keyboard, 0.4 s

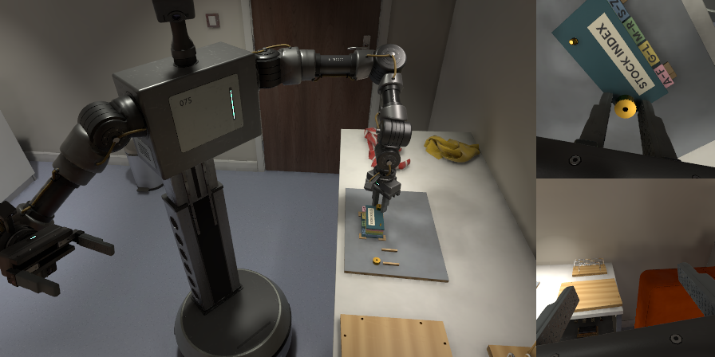R -349 474 413, 93 7 -36, -33 -27 -91, 110. L 324 855 959, 0 100 0, -50 0 87, 30. Base. Camera 1778, -4 60 80, 100 7 0

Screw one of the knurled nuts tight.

L> d1 q50
